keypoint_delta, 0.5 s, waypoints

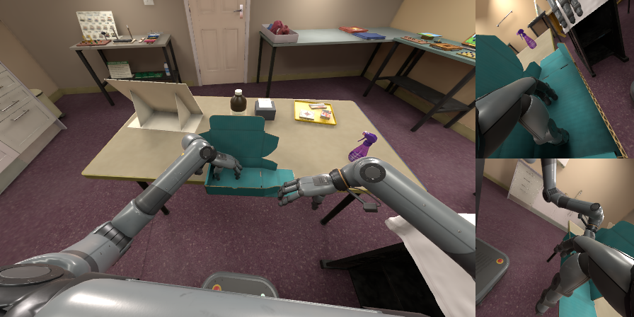R 204 503 242, -19 98 -4, -97 -19 12, 96, tips 17 -13 121, 29 107 123, 6 107 124, -18 107 121. L -44 572 401, 1 100 -1, -98 1 -19, 65, tips 17 -5 123, 27 -87 125, 6 -86 124, -16 -87 121. Base. Head 6 49. Camera 1310, 0 75 66, 100 0 0

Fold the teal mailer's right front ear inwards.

R502557502500500499500499497t500500501i500500500m500500500r500500500 L499515502494499495503501497t500498501i500499500m500496502r500500500 B500500500 E499500
